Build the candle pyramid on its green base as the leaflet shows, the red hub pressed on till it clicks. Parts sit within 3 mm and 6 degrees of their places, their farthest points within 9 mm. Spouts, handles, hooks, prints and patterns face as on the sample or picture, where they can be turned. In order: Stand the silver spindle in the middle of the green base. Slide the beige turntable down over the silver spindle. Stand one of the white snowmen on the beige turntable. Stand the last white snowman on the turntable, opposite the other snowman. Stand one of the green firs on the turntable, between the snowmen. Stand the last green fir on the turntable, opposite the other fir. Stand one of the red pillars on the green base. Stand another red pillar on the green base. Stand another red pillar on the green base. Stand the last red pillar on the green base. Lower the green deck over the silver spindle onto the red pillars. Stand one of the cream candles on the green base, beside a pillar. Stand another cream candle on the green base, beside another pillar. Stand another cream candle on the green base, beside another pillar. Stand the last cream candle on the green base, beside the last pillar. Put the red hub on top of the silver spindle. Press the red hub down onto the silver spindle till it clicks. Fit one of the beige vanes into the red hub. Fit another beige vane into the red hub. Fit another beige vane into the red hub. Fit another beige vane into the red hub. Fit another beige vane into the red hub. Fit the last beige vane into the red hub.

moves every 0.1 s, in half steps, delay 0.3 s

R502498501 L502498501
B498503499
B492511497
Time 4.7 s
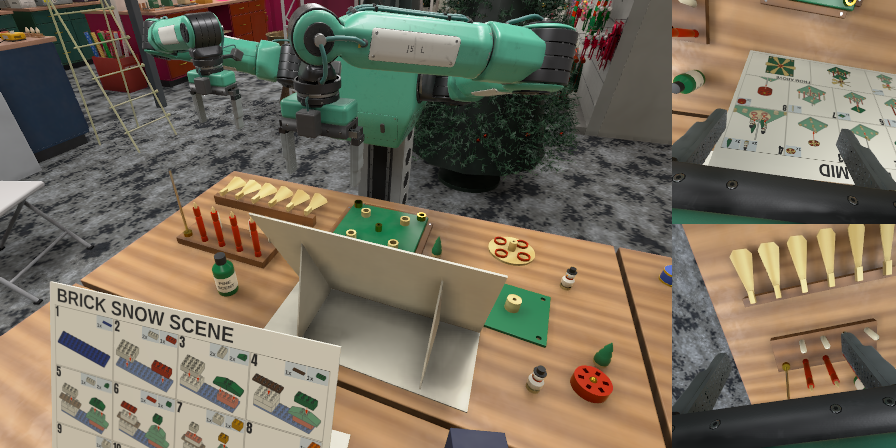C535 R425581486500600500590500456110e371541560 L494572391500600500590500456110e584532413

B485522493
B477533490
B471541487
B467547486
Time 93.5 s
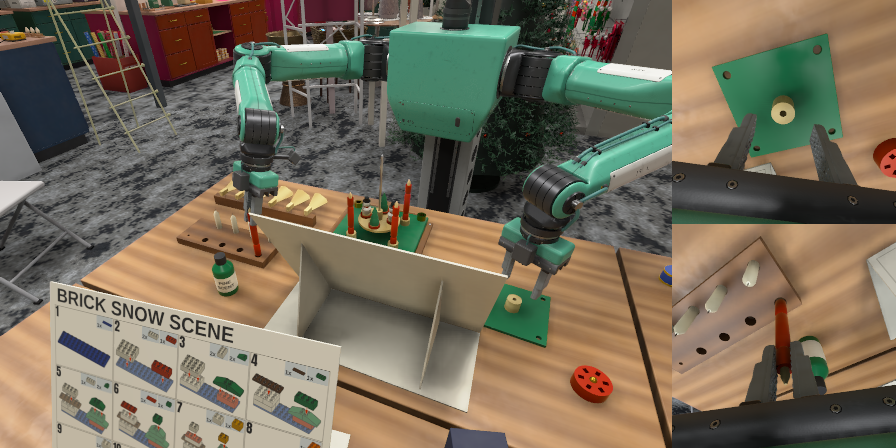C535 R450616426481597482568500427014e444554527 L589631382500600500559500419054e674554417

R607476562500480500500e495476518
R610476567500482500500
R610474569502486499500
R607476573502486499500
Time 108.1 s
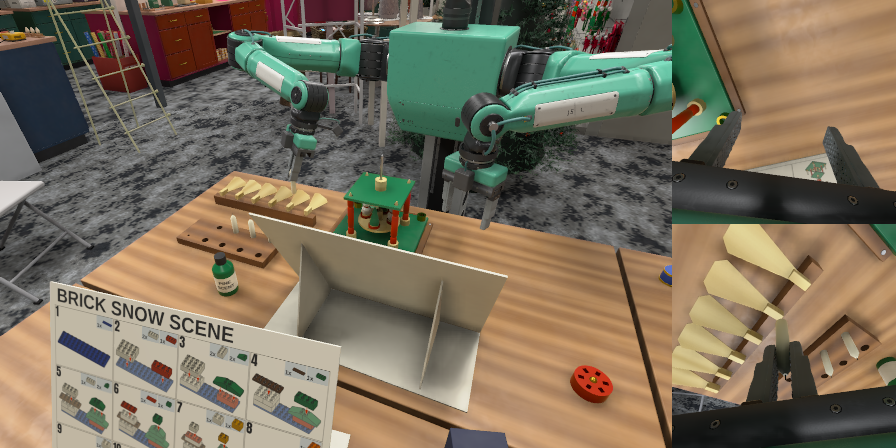C535 R472615474472595489537500407012e433550556 L569611410500600501565500424081e659541414

R633492533502502499500 L561538381e514528500
R637496523 L561538381e506526498
R639502515 L560538383498500501500e494526494
R637508502 L560536383e485528491
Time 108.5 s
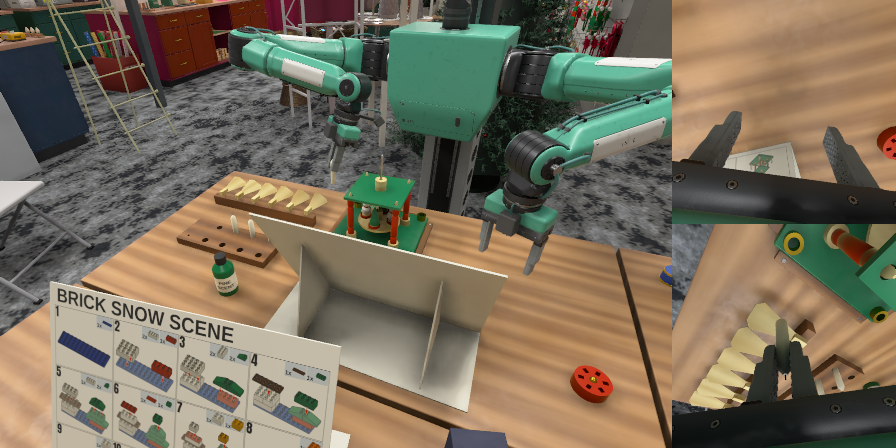C535 R503613482472595489537500407012e440546536 L584620381500600501565500424081e669548416

R633514488 L558536384e474528489
R627522468 L553532391e465530487
R615530449499502498500 L546528406e457526485
R593536434 L532522429
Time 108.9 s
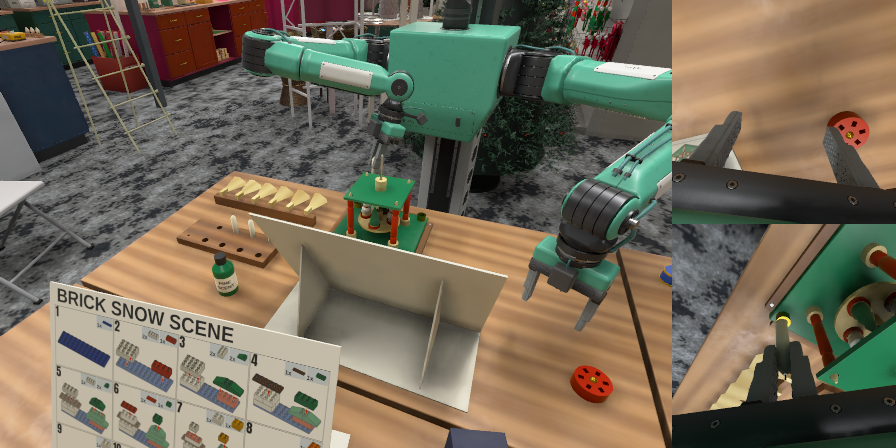C535 R529614483472595490537501407012e453545515 L595628359500600501565501424081e668552415

R571538425 L518512455
R546534434 L506502480
R525524450 L499498496
R511514469
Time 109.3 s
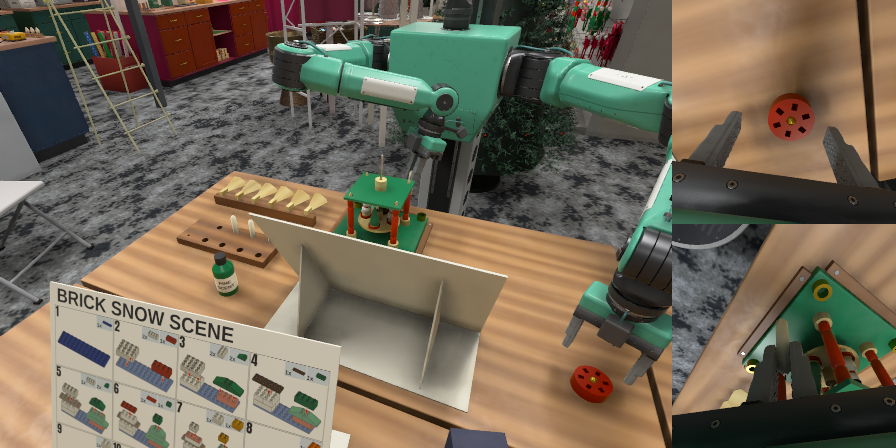C535 R551621471472595490535501407012e475549493 L605634341500600501565501424081e662558413

R505508482
R502504492
hold
hold
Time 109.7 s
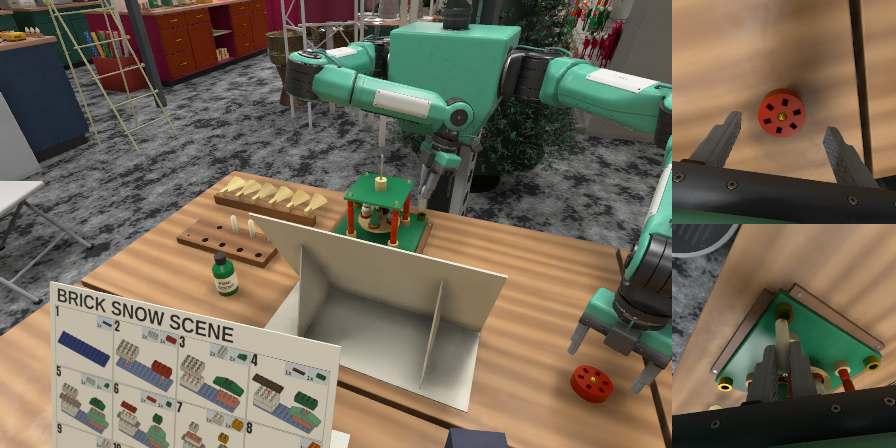C535 R557626461472596490536500407012e484553488 L605635339500600500565500424081e660559412

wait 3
R496498505 L498496504
L496496505
hold
L499496503
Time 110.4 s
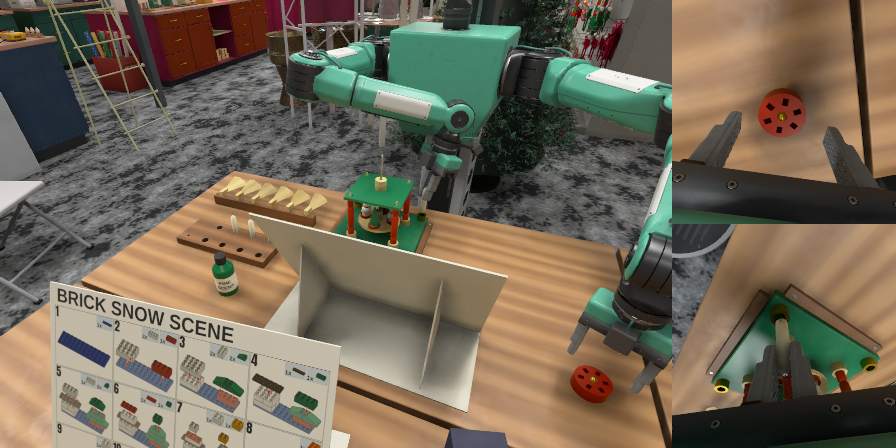C535 R557626461472596490536500407012e483554488 L605635339500600500565500424081e660559412

hold
R499500503
R499504503
R501508502500502500500
R501512502
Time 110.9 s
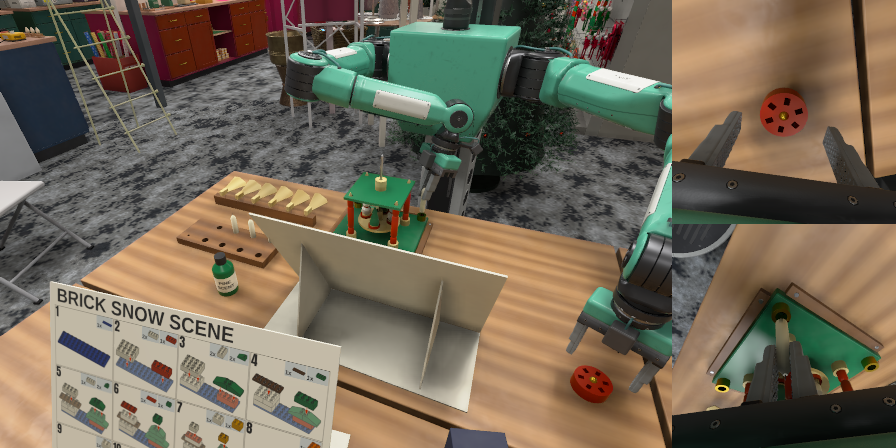C535 R556626461472596490536500407012e483553488 L605635339500600500565500424081e660559412

R501514502
R499514503
R499512503
R499508503
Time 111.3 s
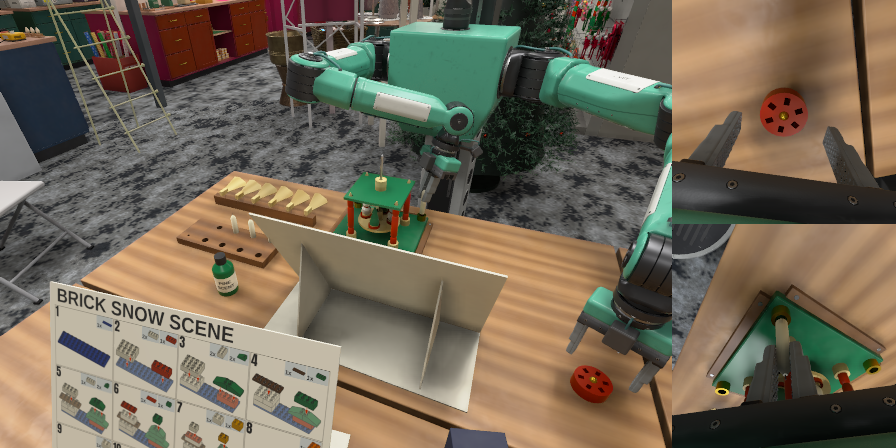C535 R556628461472596490535501406012e484555487 L605635339500600500565500424081e660559412

hold
hold
R499508503
R499514503
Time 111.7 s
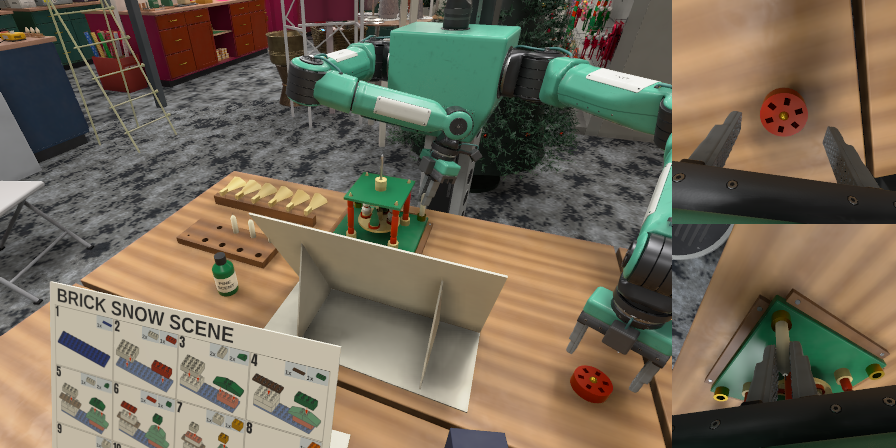C535 R556630461472595490535500406012e484556487 L605634339500600500565500424081e660559412

R498518501
R498518501
hold
hold
